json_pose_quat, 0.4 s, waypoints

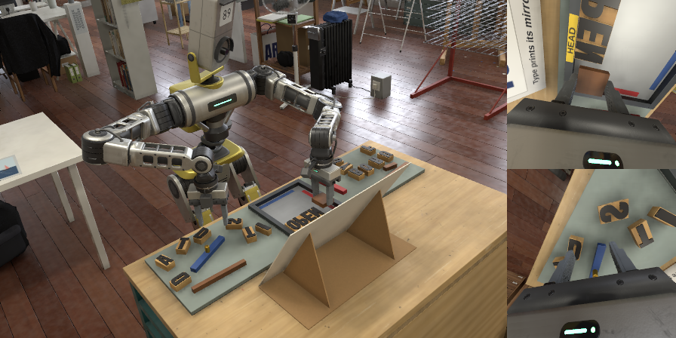R 392 -259 76, 1 0 -100, 67 74 0, 64. L 525 64 67, 0 0 -100, -100 0 0, 50. Base. Camera 1405 -774 904, -71 48 -51, 60 79 -10
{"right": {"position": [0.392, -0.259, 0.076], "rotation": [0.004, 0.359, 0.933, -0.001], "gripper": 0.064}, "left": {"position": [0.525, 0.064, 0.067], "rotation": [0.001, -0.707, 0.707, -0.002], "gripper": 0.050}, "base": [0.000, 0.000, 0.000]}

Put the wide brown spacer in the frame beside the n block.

{"left": {"position": [0.524, 0.064, 0.048], "gripper": 0.042}, "base": [0.000, 0.000, -0.001]}
